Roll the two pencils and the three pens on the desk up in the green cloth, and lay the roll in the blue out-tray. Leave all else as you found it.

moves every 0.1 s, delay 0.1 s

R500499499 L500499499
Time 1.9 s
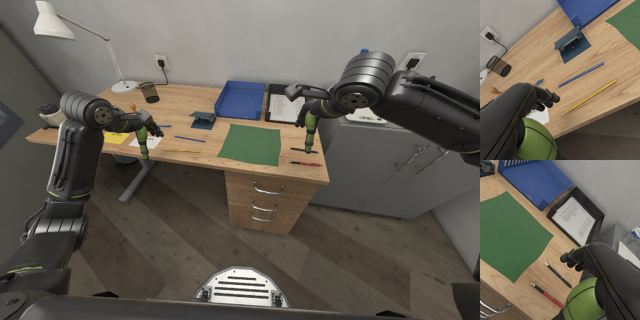C547 R548575344500600501506499600096t515488623i521606624m504606625r487607622l472604602e613546287 L425593355500600500495500400096t515512623i521394624m504394625r487393622l472396602e396596283

Lm500502500
Li498500500m500519499r500511501l500502501
Li496500500m500544485r500542494l502524507
Li495500500m502555462r502564467l506554496
Lm502542456r503552448l507561468
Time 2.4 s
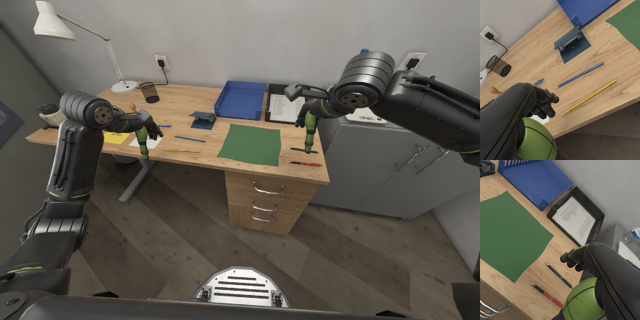C547 R548575344500600500506500600096t515488623i521606624m504606625r487607622l472604602e613546287 L425593355500600500495500400086t515512623i518395624m504427618r487422620l473410608e396596283

Li498500500m502518468r502524456l504538454
Ll502512463
Lm500501494r500500495l500500483
Lm500500496r500499495l501500494
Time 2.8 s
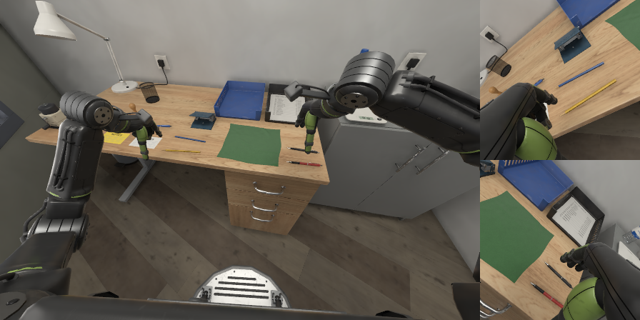C547 R548575344500600500506500600096t515488623i521606624m504606625r487607622l472604602e613546287 L425593355500600500495500400072t515512623i516395624m506456578r490460571l478461563e396596283

Rm500498500 Lr500499496
Ri498500500m500481499r500489501l500498501 Lm500500498
Ri496500500m500456485r500458494l502476507 Lr500500499
Ri495500500m502444462r502436467l506446496
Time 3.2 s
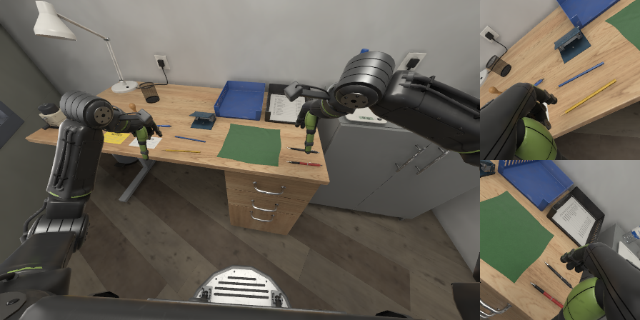C547 R548575344500600500506500600096t515488623i520606624m504595625r487600622l472602603e613546287 L425593355500600500495500400072t515512623i516395624m506456574r490460567l479461559e396596283

Rm502458456r503449447l507439468
Ri498500500m502482468r502476456l504462454
Rl502488463
Rm500499494l500500483
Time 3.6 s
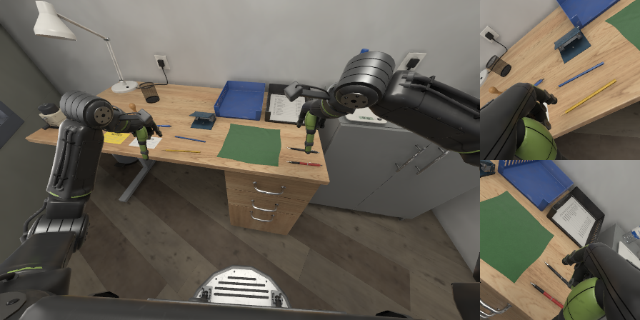C547 R548575344500600500506500600071t515488623i516604624m506544580r490540572l478538570e613546287 L425593355500600500495500400072t515512623i516395624m506456574r490460566l479461559e396596283

Rm500500496r500501495l501500494
Rr500500498 B504503497
Rm500500498r500500498 B515509489
Rr500500498 B529517479
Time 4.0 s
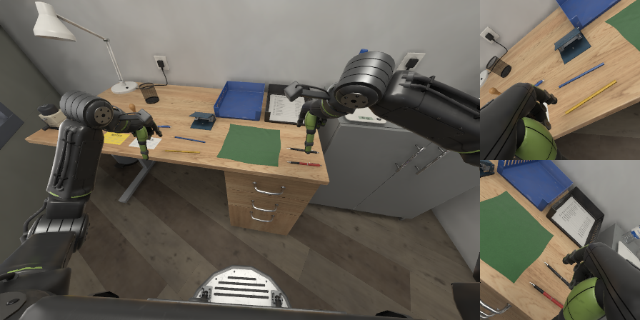C547 R548574344500600501506499600072t515488623i516605624m506544575r490540568l479539560e613546288 L425592355500600500495500400072t515512623i516395624m506456574r490460566l479461559e396597283

Rr500500498 B540523472
B545525469
B544524470
B535520475
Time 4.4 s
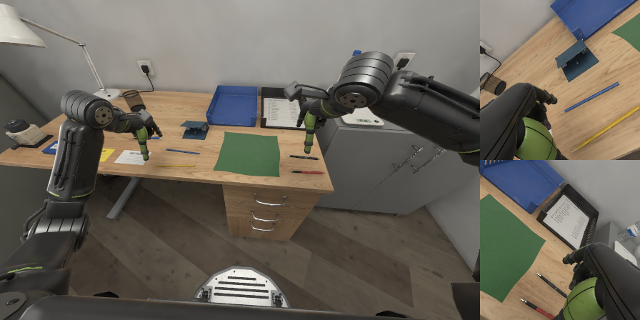C548 R548575344501600500506500600072t515488623i516605624m506544574r490540566l479539559e614546286 L425593355501600500495500400072t515512623i516395624m506456574r490460566l479461559e397596279

B522512484
hold
hold
hold
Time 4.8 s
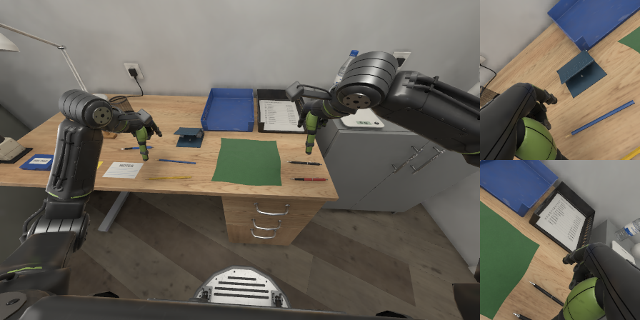C548 R548575343501600500506500600072t515488623i516605624m506544574r490540566l479539559e614546285 L425593354500600500495500400072t515512623i516394624m506456574r490460566l479461559e396596282

hold
hold
hold
hold
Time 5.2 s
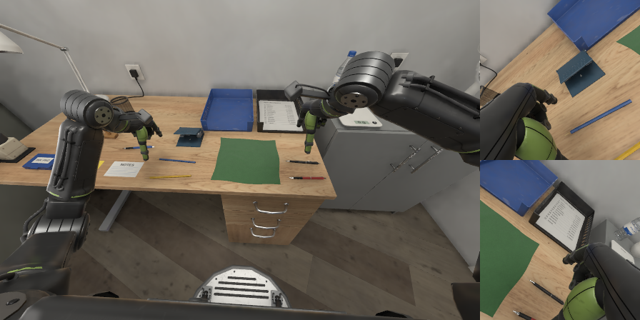C548 R548575344500600500506500600072t515488623i516605624m506544574r490540566l479539559e613546287 L425593355500600500495500400072t515512623i516394624m506456574r490460566l479461559e396596283

hold
hold
hold
R507519498500499500500t500508502i500493502 L503513492500498500500t500492502i500507502
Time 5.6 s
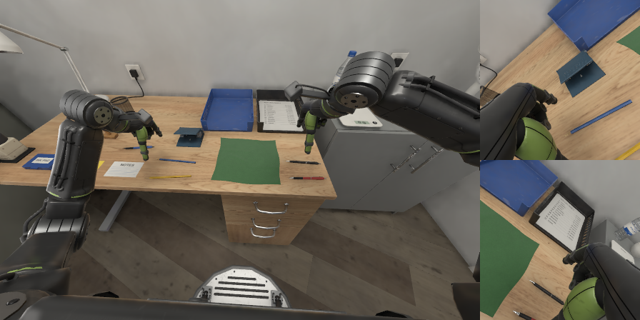C547 R548575344500600500506500600072t515488623i516605624m506544574r490540566l479539559e613546287 L425593355500600500495500400072t515512623i516394624m506456574r490460566l479461559e396596283

R514539497t500512501i500489501 L506527485500496500500t500488501i500511501
R518547496500499500500t500511501i500488501 L508532481500496500500t500489501i500512501
R518545496500498501500t500510498i500488495 L508531481500496500500t500490498i500512495
R518545496500498501500t500509493i500488488 L508531482500495500500t500491493i500512488
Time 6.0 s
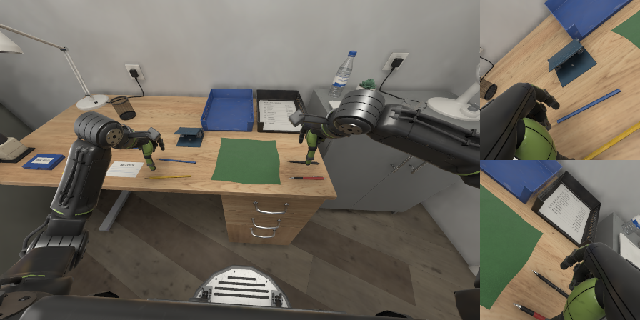C547 R554591343501600500505500600054t515500624i516593625m506544574r490540566l479539559e617553282 L427604349500600500500500400054t515500624i516407625m506456574r490460566l479461559e396602275

R518545497t500512486i500487483e512516480 L507529483500496500500t500488486i500513483
R520544497500499500500t501511484i501490487e511512480 L504518489500498500500t501489484i501510487
R520539496t501512488i501490493e510509481 Lt501488488i501510493
R513524497t501513494i501490498e507507487 Lt501487494i501510498
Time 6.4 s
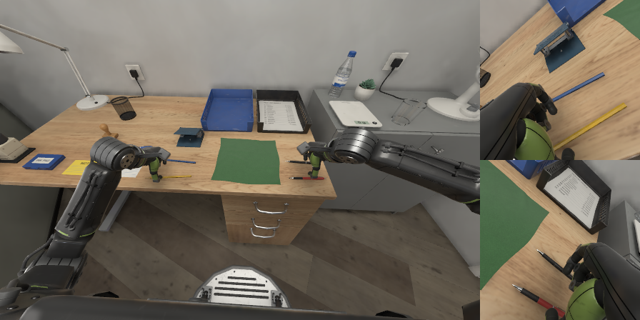C547 R562611342500600500502500600031t516514610i516577608m506544574r490540566l479539559e623561273 L429615344500600500505500400031t516486610i516423608m506456574r490460566l479461559e396609266

R505507498i501495500 L500499500i501505500
Rt501508499i501495500 Lt501492499i501505500
Rt500498500i500499500 Lt500502500i500501500
Rt500501499i501493498m500500498r500501498l500501498 Lt500499499i501507498m500500498r500500498l500499498
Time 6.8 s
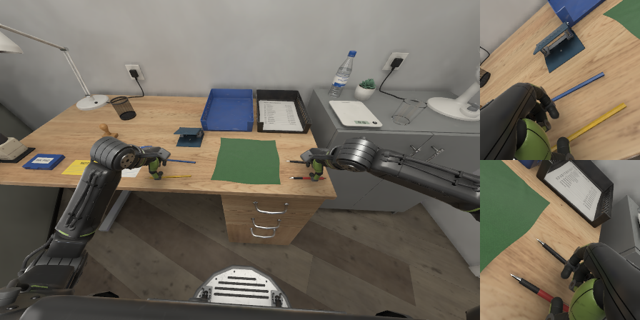C547 R564614341500600500502500600015t517526606i517568608m506544574r490540566l479539559e624562270 L429614344500600500505500400015t517474606i517432608m506456574r490460566l479461559e396608266

Rt500500501i500498500m501500500r500501500l500501500 Lt500500501i500502500m501500500r500500499l500499500
Rt500503500m500500501l500500501 Lt500497500m500500501l500500501
R500498500t500502500i500498500m500500501l500500501 L500498499t500498499i500502500m500500501l500500501
Rt501507497i501492497m500500497r500500497l500500498 Lt501493497i501508497m500500497r500500498l500500498
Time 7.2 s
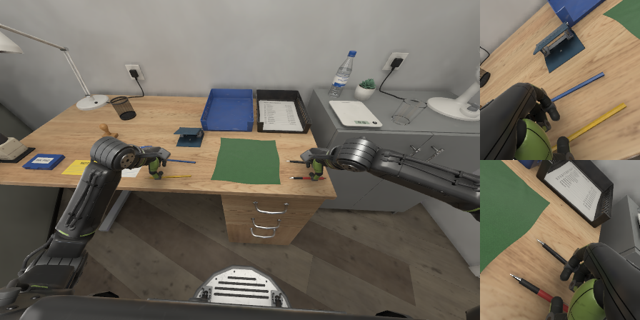C547 R564614341500600500502500600013t517526606i518566607m506543574r490541566l479539559e624562270 L429614344500600500505500400013t517474606i518434607m506457574r490460566l479461559e396608266

Rt500501500i500499500m500501500r500499500l501500500 Lt500499500i500501500m500499500r500500501l501500500
Ri499503501m500500501l500500501 Li499497501m500500501r500500501l500500501
R499499499r500500502
R501504498 L501504500500499501500
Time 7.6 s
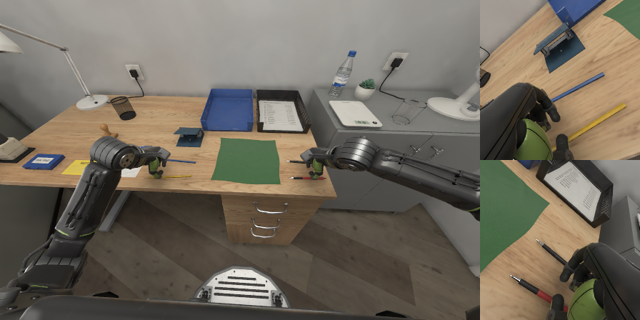C547 R564614341500600500502500600010t517529606i518564607m506544574r490540566l479539559e624562270 L429614344500600500505500400011t517471606i518436607m506456574r490460566l479461559e396608266

R505512498 L504513500500497500500
R506517498 L505518500500497500500
R503517498 L503517500
R501515499 L501515499
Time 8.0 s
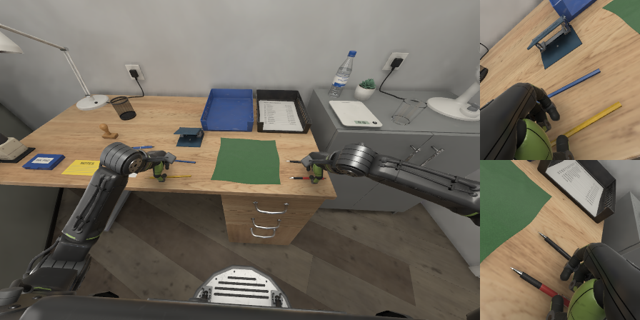C547 R566620341500600500502500600012t517528606i517566607m506543574r490540567l478540560e625563269 L431620344500600500508500400012t517472606i517434607m506457574r490460566l478461560e398610264

R500515499 L500514499
R500511500501501500500 L500511499
R500507499 L500507500
R500503499500500500500 L500504500
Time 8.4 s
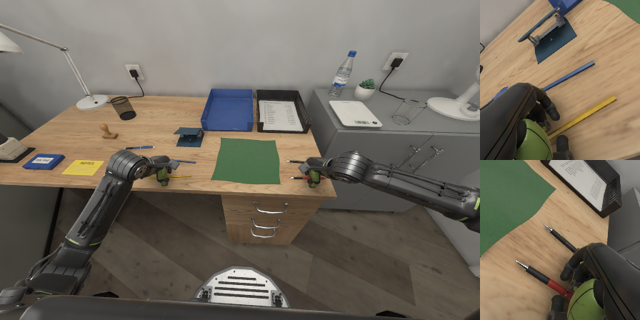C547 R566625341500600500503500600011t517528606i518565607m506543574r490540567l478540560e624566269 L431626344500600500508500400012t517472606i517434607m506457574r490460566l478461560e398612261

R500503499 L500504499i500499501
hold
Ri500501501 L500503499
hold
R500503499t501499501i500501502 Lt501501501i500499502
Li499499502
hold
Lt500501501i499499502
Ri499502502
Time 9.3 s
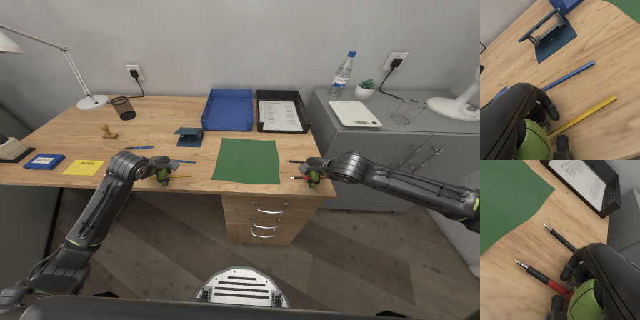C547 R566625341500600501503499600012t517528606i518565607m506543574r490540567l478540560e624566269 L431626344500600501508501400012t517472606i517434607m506457574r490460566l478461560e398612261

Lt500501502
Rt500505500i500496501 Lt500496501i500504501
R500503499 L500502499
R500502499 Lt500495500i500505501
Ri500496500 L500501500i500505500
R499501498t500501500i500495500
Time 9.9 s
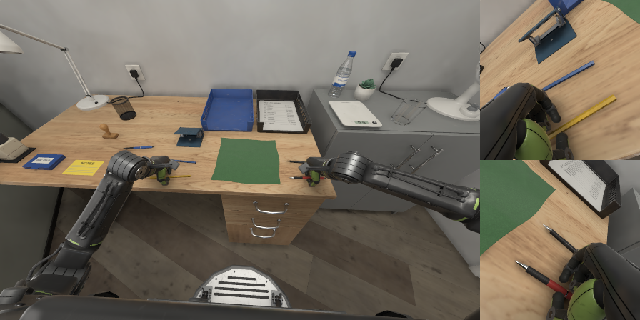C547 R566625341500600501503499600005t517533606i518562607m506543574r490540567l478540560e624566269 L431625344500600501508501400005t517468607i518439608m506457574r490460566l478461560e398612261

Rt500498500 Lt500502500i500505500
Rt500496500i500496501 Lt500504500i500505501
Ri500496501
Ri500496500 Li500505500
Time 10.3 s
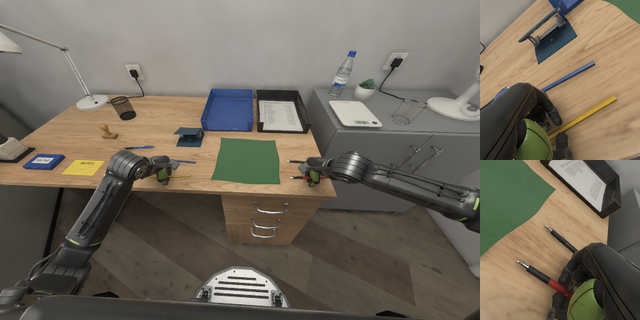C547 R566625341500600501503499600005t517530606i518557608m506543574r490540567l478540560e624566269 L431625344500600501508501400005t517470607i519444608m506457574r490460566l478461560e398612261

Ri500495500 Lt501500500i500503500
Ri500495500 L500501499t500497499i500502499m500500499r500500499l501500499
Rt500502500i500499500r500500499 Lt501495498i501503498m500500497r500500497l501500497
Rt501505499i501498499m500500497r500500497l501500498 Lt500495498
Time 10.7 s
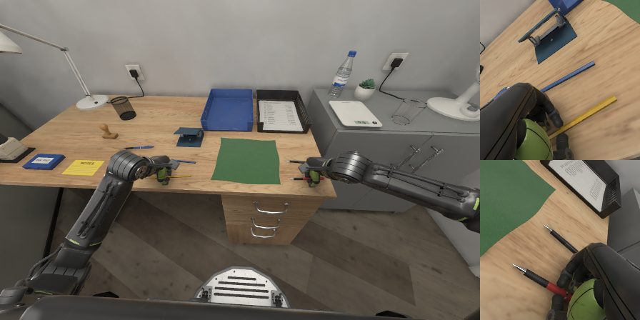C547 R566625341500600501503499600004t517529606i519553608m506543574r490540567l478540560e624566269 L431625344500600500508500400002t518469606i519447607m506457573r490460566l479461559e398612261

R500500498 Lm500500497r500500497l501500497
R500500499t500504499i500497499m500500497r500500497l501500497 Lt500497500i500502500m500500497r500500497l500500498
R500501499i500496498m500500497r500500497 Li500503500m500500497l500500498
Ri500496499m500500497r500500497l500500498 Li500504499m500500497r500500497l500500498
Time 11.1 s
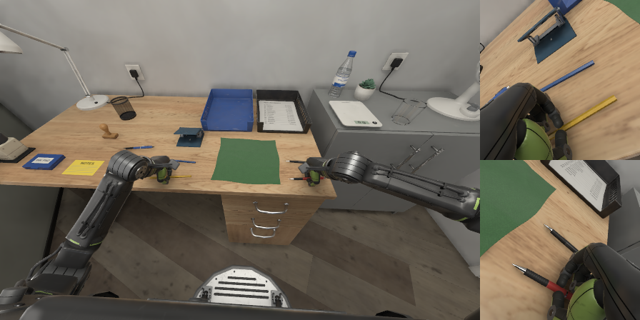C547 R566625341500600500503500600000t518533606i519553607m506543570r490540563l479540557e624566269 L431626344500600500508500400000t518465606i519448607m506456569r490460561l479460555e398612261

Rt500502499m500500497r500500497l500500498 Lm500500497l500499498
Rm500500497r500500497l500500498 Lm500500497r500499498l500499498
hold
Ri501496498m500500497r500501498l500501498
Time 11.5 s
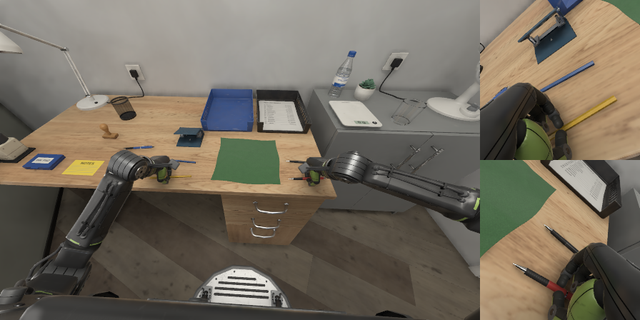C547 R566625341500600500503500600000t518534606i519553608m506543567r490540560l479540555e624566269 L431625344500600500508500400000t518465606i519448607m507456566r490459559l478459553e398612261

Lm500499499r500499499l500499499
hold
R500498499m500501499r500501499l500501499 L500498500
R500492499 L500491500
R497479502 L503478507
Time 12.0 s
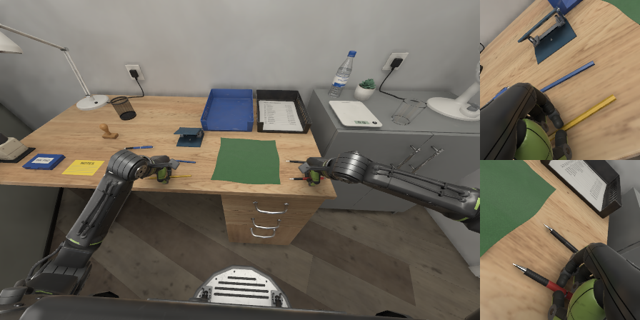C547 R566625341500600500503500600000t518534606i519554608m506544564r490541558l478541553e624566269 L431625344500600500508500400000t518465606i519448608m507456565r490458558l478458552e398612261

R492462506 L509464517
R486456510 L513458525t500496498i501505497r500499499
R481461513 L515460529
R474472518500501500500 L517469534500503500500
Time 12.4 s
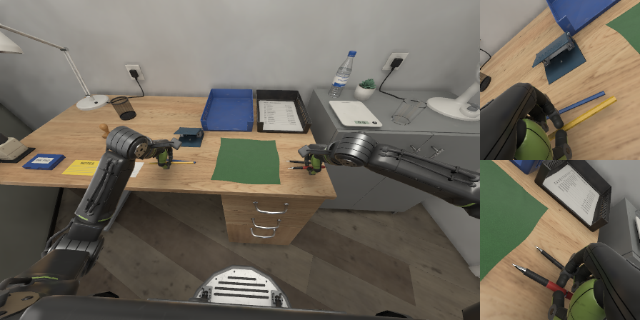C547 R562610344500600500503500600000t518534606i519554608m506544564r490541558l478541552e623563272 L435610352500600500508500400000t518465606i519448608m507455565r490458558l478458552e401608275

R467484523e475495536 L520481539500507500500
R462493527500502500500 L522492543501510500500
R459497528500503499500 L523497545501511500500
R458498528 L519498536501509499500
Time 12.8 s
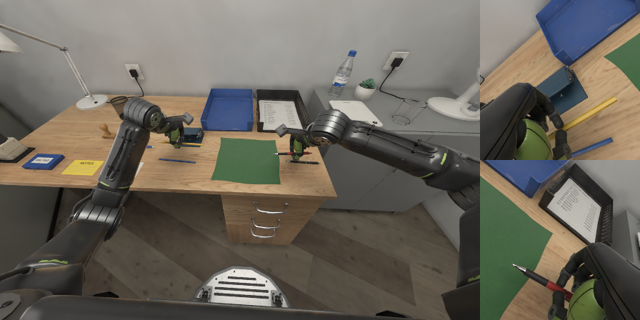C548 R547604355500600500505500600000t518534606i519554608m506544564r490541558l478541552e613560287 L444603370499600499497499400000t518465606i519448608m507455565r490458557l478458552e410600292

R459499528501502500500 L509499517501505499500
R460502527
R460507526500502500500e457503524
R464516525e459505519 L500499498
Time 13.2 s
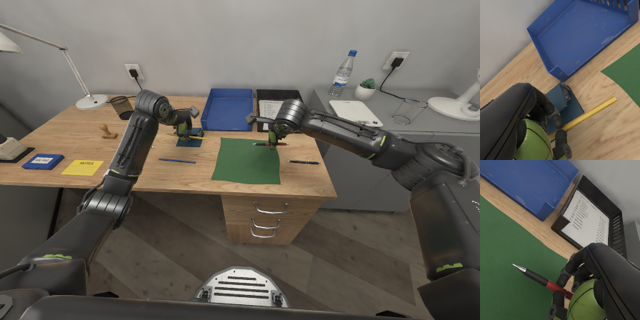C548 R529605367500600500508500600000t518534606i519554608m506544564r490541558l478541552e595562301 L448603376500600500490500400000t518465606i519448608m507455565r490458557l478458552e415597297

R467524524e462509514
R470529521501500501500i501495497r499501500
R473530519
R480528514
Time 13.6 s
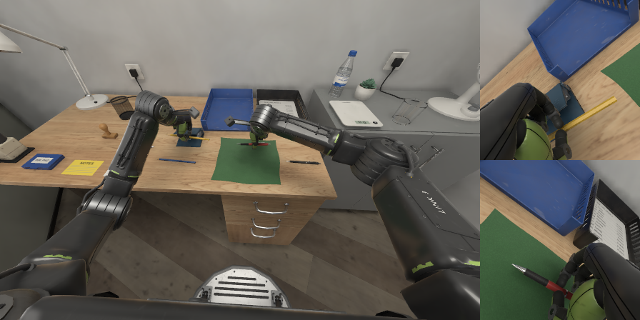C548 R515615378500600499509501600000t518534606i519553608m506544564r490542558l478542552e577565308 L448603376500600500491500400000t518465606i519448608m507455565r490458557l478458552e415597297

R490523507
R498515502
Lt500497499
R501500499
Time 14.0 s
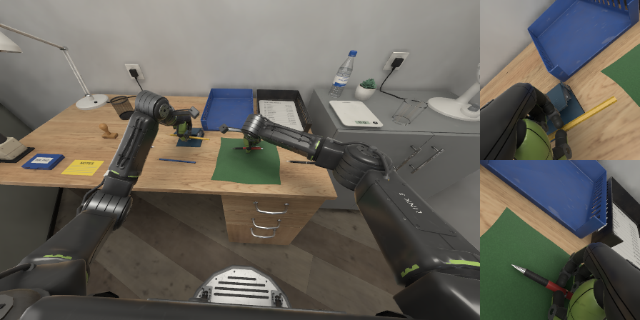C548 R511624381500600500509500600000t518534606i520553608m506544564r489542558l478542552e569570309 L448603376500600500491500400000t518465606i519448608m507455565r490458557l478458552e415597297

hold
hold
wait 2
R502499498
hold
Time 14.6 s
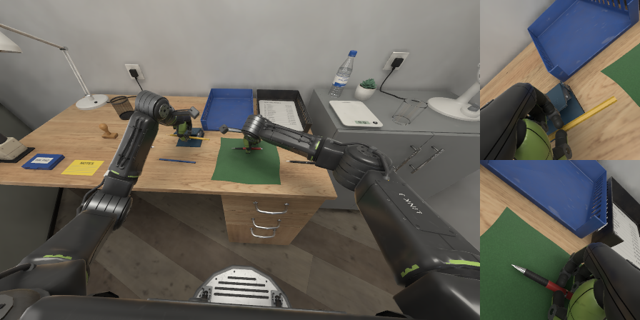C548 R511624381500600500509500600000t518534606i520553608m506544564r489542558l478542552e569571309 L448603376500600500491500400000t518465606i519448608m507455565r490458557l478458552e415597297

R501499499
hold
hold
Rt499500500i500496498
Rt500500499i500499499
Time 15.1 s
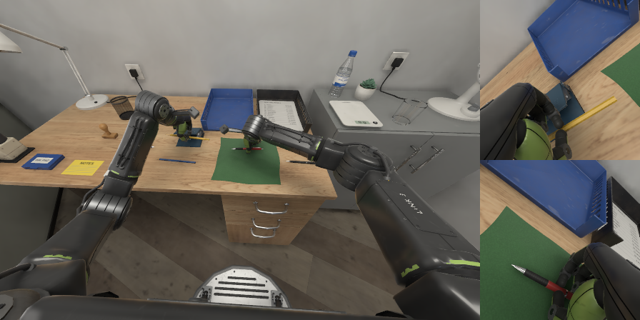C548 R511624381500600500509500600000t518534606i520553608m506544564r489542558l478542552e569571309 L448603376500600500491500400000t518465606i519448608m507455565r490458557l478458552e415597297

Rt500499500i500501500
Rt500497500i500503500
Rt500495500i500505500
Rt500493501i499510499m500499504r500498503l500500502
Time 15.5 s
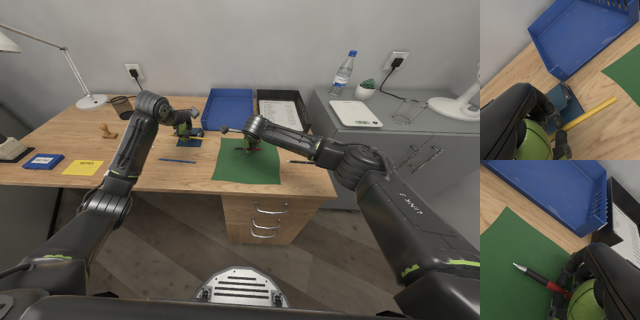C548 R511624381500600500509500600003t518532607i519556608m507544564r489542558l478542552e569571309 L448603376500600500491500400000t518465606i519448608m507455565r490458557l478458552e415597297

Rt500499500i499507500m500499507r501498504l501498505
Rt500502500i499504500m500499507r501497504 Li501506496
R501498499m500500506r500498503l500500503
R502490498r500500502l500500502
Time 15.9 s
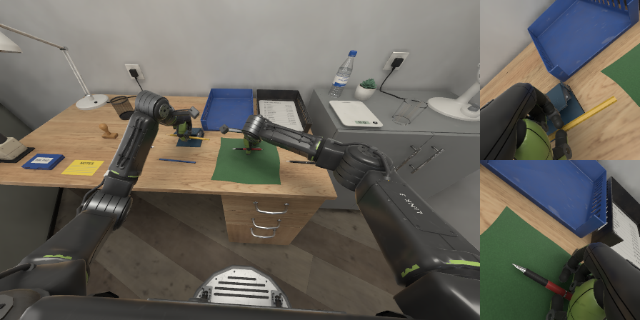C548 R511624381500600500509500600008t518530607i518563608m507543572r490539562l479540557e569571309 L448603376500600500491500400000t518465606i519448608m507455565r490458557l478458552e415597297

R506480497r500500502 L504499499
R519471494e520484499 L522499500502500500500
R532465490m500500501r500500502l500499501 L542499500504500500500
R539465487 L553499500505500500500
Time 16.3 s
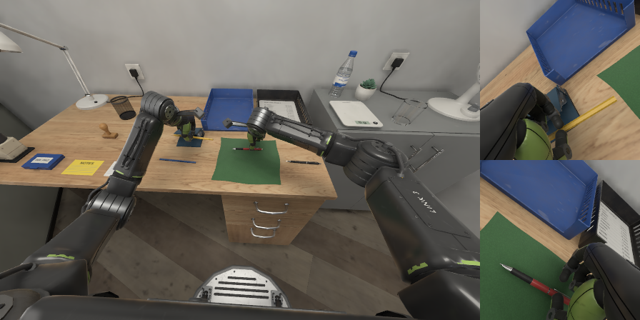C548 R517615379500600500509500600008t518530607i518563608m507543574r490539564l478540558e574567309 L455603377500600502491502400000t518465606i519448608m507455565r490458557l478458552e418598297

R541470485500500500500r500501501 L553500501505500500500
R543479484r500501501l501500501 L551500501505500500500
R546489484500499500500 L550500500505500499500
R549495483e542496475 L550504500505500499500e519495508
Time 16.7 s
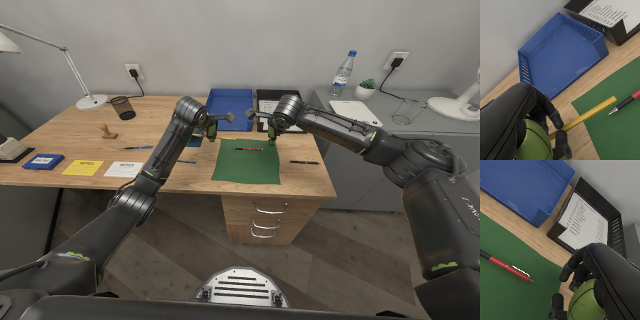C548 R534604373500600501509499600008t517531607i518563608m507543574r490540566l479539560e591562303 L477604377500600509491509401000t518465606i519448608m507455565r490458557l478458552e430599301

R550498482499499500500e540495472 L548510500504500500500e511489510
R549501483499499500500 L543517501e516494506
R546506484500498500500 L541524501501500499500e524502501
R540518486 L538527501
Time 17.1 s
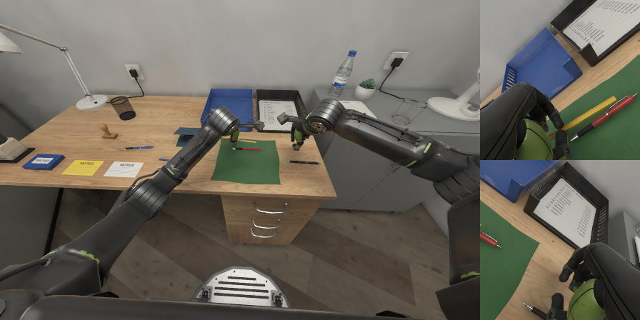C548 R558605364500600500507500600008t517531607i518563608m507543574r490540566l479539560e612561287 L499611378501599514491514401000t518465606i519448608m507455565r490458557l478458552e441597304

R532528488 L532528500
R517520493 L520524500
R504506497 L507518499
L500509499
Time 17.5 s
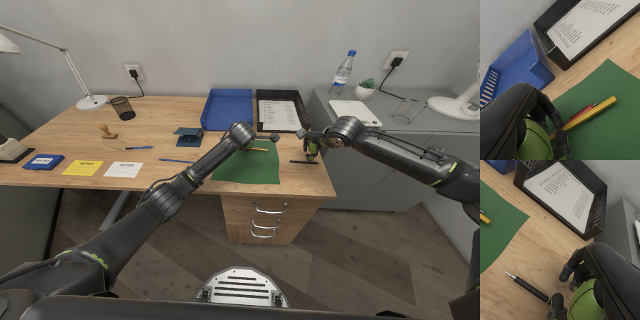C548 R567613361500600500506500600008t517530607i518563608m507543574r490540566l479539560e617563280 L509621379501599514491514401000t518465606i519448608m507455565r490458557l478458552e447599303

hold
hold
hold
hold
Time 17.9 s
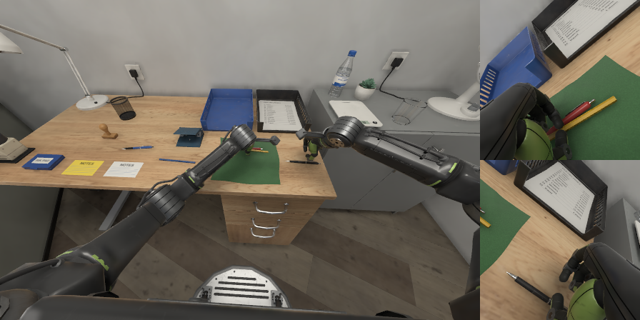C548 R567613361500600500506500600008t517530607i518563608m507543574r490540566l479539560e617564280 L509623379501599514491514401000t518465606i519448608m507455565r490458557l478458552e448600302

hold
R498498500 L498498499
hold
hold
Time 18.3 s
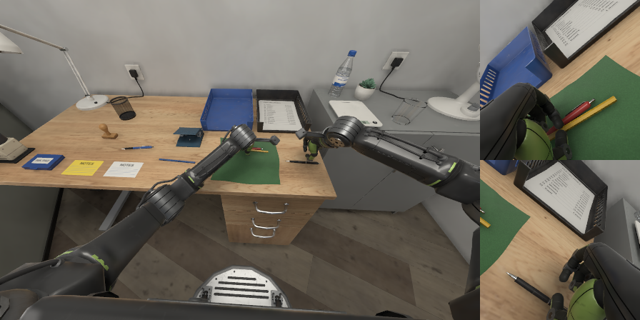C548 R567613361500600500506500600008t517530607i518563608m507543574r490540566l479539560e617564280 L509623379501599514491514401000t518465606i519448608m507455565r490458557l478458552e447600302

hold
hold
hold
R498499499
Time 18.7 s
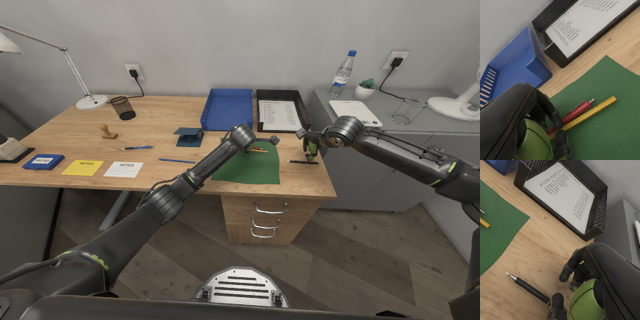C548 R567613361500600500506500600008t517530607i518563608m507543574r490540566l479539560e617564281 L509623379501599514491514401000t518465606i519448608m507455565r490458557l478458552e447600302

hold
hold
hold
hold
